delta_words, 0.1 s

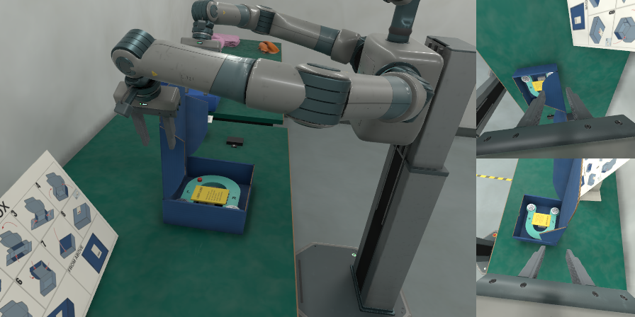R -110 411 1189, -5 91 -42, -99 0 13, 54. L -161 412 803, 6 91 42, -99 0 13, 54. Base. Camera 715, 4 48 87, 100 -8 0

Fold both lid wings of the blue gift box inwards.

R left 2 down 23 near 16 tipaway 0 L right 1 down 21 away 18 tipaway 0 B500500500
